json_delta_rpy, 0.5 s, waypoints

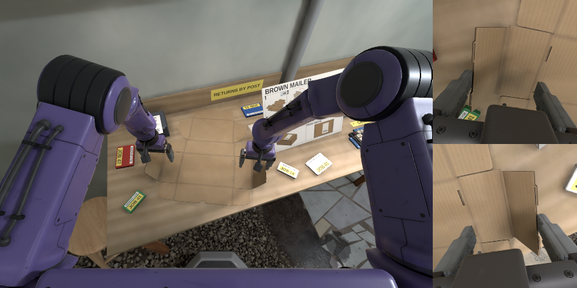R 486 -149 838, 0 4 -100, -9 -100 -4, 94. L 519 232 839, 0 -3 -100, -9 -100 3, 94. Base. Head 0 55. Camera 120 0 1499, 58 0 -82, 0 -100 0

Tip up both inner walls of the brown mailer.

{"right": {"position": {"x": 32.9, "y": 13.7, "z": -4.2}, "rotation": {"roll": 1.2, "pitch": -0.1, "yaw": 0.3}}, "left": {"position": {"x": 30.0, "y": -19.2, "z": -4.0}, "rotation": {"roll": -1.3, "pitch": -1.9, "yaw": -0.1}}, "base": {"forward": -0.1, "left": 0.0, "turn_left": 0.0}}
